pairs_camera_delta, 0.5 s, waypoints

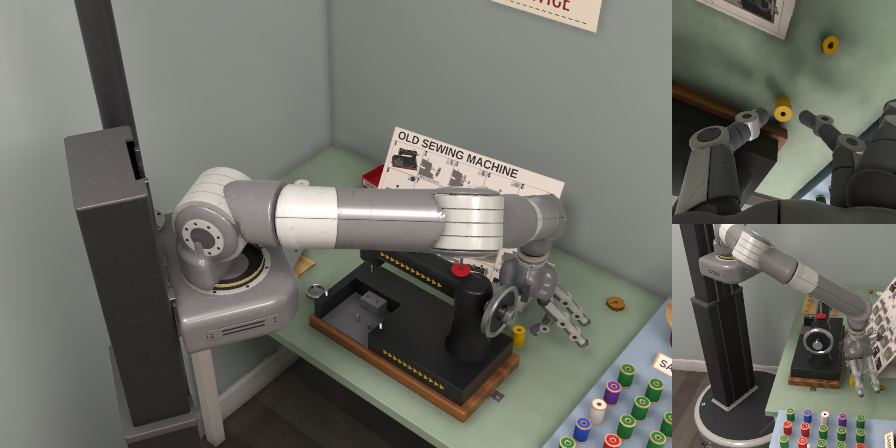R 383 207 1758, 2 78 62, 96 16 -24, 41, tips 0 -33 175, 30 125 157, 0 31 178, -30 125 157. Base. Camera 1321, -2 -78 -62

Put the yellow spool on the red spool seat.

position x=+0 y=+17 z=+13 rotation rx=+0.0 ry=+0.4 rz=+0.2 grip=+1 thumb thumb_x=+0 thumb_y=+0 thumb_z=+0 index index_x=+0 index_y=+1 index_z=+0 middle middle_x=+0 middle_y=+0 middle_z=+0 ring ring_x=+0 ring_y=+0 ring_z=+0 | base forward=+0 left=+0 turn_left=+0.0
